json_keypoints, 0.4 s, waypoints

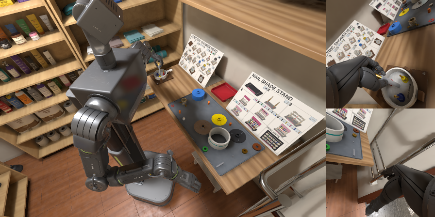R 380 -199 139, 0 0 -100, 100 0 0, 81, tips 13 -10 103, 18 89 104, 3 90 105, -11 90 102, -24 88 86. L -25 683 127, 0 0 -100, -100 -9 0, 10, tips 15 -28 105, 20 -51 105, 4 -51 105, -8 -34 50, -18 -33 45. Base. Camera 415 -419 925, -26 60 -75, 96 27 -11
{"right": {"points": [379.6, -198.6, 258.7, 329.6, -198.7, 138.6, 430.2, -198.6, 138.8], "thumb": [12.6, -10.4, 103.3], "index": [17.7, 89.0, 104.3], "middle": [3.3, 89.6, 105.3], "ring": [-10.5, 89.9, 102.2], "little": [-23.7, 87.9, 85.8]}, "left": {"points": [-25.7, 682.5, 247.2, -40.4, 681.4, 127.2, -10.2, 684.1, 127.3], "thumb": [14.8, -27.9, 104.7], "index": [19.9, -50.6, 104.6], "middle": [3.6, -51.1, 105.3], "ring": [-7.8, -33.5, 50.4], "little": [-17.8, -33.1, 45.2]}, "base": [0.0, 0.0, 0.000]}

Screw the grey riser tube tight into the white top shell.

{"right": {"points": [379.4, -198.9, 258.7, 329.3, -198.9, 138.6, 429.9, -198.8, 138.8], "thumb": [12.5, -10.3, 103.3]}, "left": {"points": [-25.6, 682.2, 247.1, -35.7, 668.1, 127.2, -15.2, 695.4, 127.1], "thumb": [13.5, -26.1, 103.7], "index": [20.0, -52.6, 104.7], "middle": [3.6, -52.6, 105.3], "ring": [-7.8, -33.5, 51.5], "little": [-17.8, -33.1, 45.8]}, "base": [0.0, 0.3, 0.000]}
